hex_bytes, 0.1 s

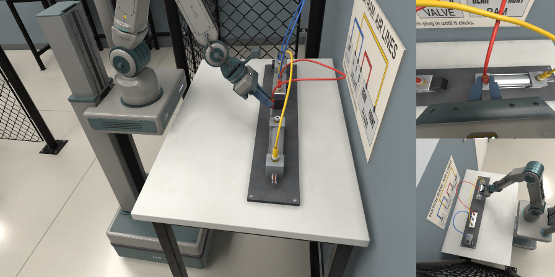R 130 549 800, 67 72 -17, -18 -7 -98, 14. Base. Camera 1542, -7 64 76, 99 11 0

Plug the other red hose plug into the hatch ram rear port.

8237F4839808810826FF4800800800
